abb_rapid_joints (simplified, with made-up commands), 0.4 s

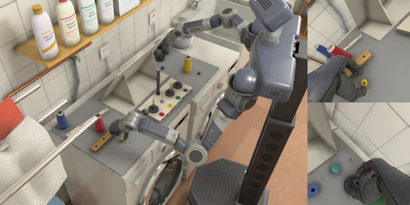R joints 49 82 -111 53 87 -32 15, 654 -395 42, -1 1 -100, 100 -7 -1, 31, tips 15 24 124, 24 70 125, 6 70 126, -10 40 66, -22 39 59. L joints 50 43 -48 73 49 -70 -29, 583 311 46, 0 -1 -100, -91 41 0, 30, tips 15 -24 124, 24 -69 125, 7 -70 126, -10 -40 66, -21 -39 59. Torso joints 633. Base. Camera 68 1162 1229, 27 -66 -70, -93 -38 0
T_ROB_R: MoveAbsJ [48.6,81.6,-111.4,53.0,86.9,-31.7,15.0], v10, fine, tool0;
T_ROB_R: g_MoveTo 31.4;
T_ROB_R: Set_thumb [14.8,23.6,124.3];
T_ROB_R: Set_index [23.8,69.6,125.3];
T_ROB_R: Set_middle [6.2,70.2,125.7];
T_ROB_R: Set_ring [-9.6,40.3,66.0];
T_ROB_R: Set_little [-21.6,39.4,59.4];
T_ROB_L: MoveAbsJ [49.7,42.6,-47.7,72.7,48.5,-69.6,-28.5], v10, fine, tool0;
T_ROB_L: g_MoveTo 30.3;
T_ROB_L: Set_thumb [15.3,-24.1,124.0];
T_ROB_L: Set_index [24.0,-69.3,124.9];
T_ROB_L: Set_middle [6.7,-69.5,125.7];
T_ROB_L: Set_ring [-9.8,-40.3,66.0];
T_ROB_L: Set_little [-21.2,-39.3,59.3];
Set_torso [632.5];
Set_base [0.0,0.0,0.0];

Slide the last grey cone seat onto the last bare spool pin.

T_ROB_R: MoveAbsJ [48.4,80.6,-111.5,52.2,86.4,-31.0,14.9], v20, fine, tool0;
T_ROB_R: g_MoveTo 29.2;
T_ROB_R: Set_thumb [14.8,25.6,124.3];
T_ROB_R: Set_index [23.8,67.6,125.3];
T_ROB_R: Set_middle [6.2,67.7,125.6];
T_ROB_R: Set_ring [-9.6,40.3,66.1];
T_ROB_R: Set_little [-20.7,39.5,59.0];
T_ROB_L: g_MoveTo 30.4;
T_ROB_L: Set_thumb [15.3,-24.0,124.0];
T_ROB_L: Set_index [24.1,-69.4,124.9];
T_ROB_L: Set_middle [6.7,-69.5,125.8];
T_ROB_L: Set_ring [-9.9,-40.2,66.1];
T_ROB_L: Set_little [-20.9,-39.4,59.4];
Set_base [-0.1,0.0,0.0];
